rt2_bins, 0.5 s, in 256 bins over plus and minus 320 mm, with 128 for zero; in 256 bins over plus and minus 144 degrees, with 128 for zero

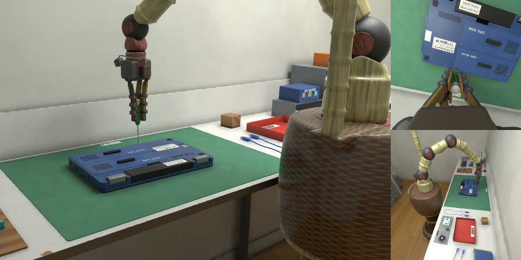R 622 291 133, -1 0 -100, -26 96 0, 13. Base. Camera -498 965 448, 74 -61 -27, -63 -78 2

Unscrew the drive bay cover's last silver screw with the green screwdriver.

0 129 128 129 128 128 80 255 128 128 128
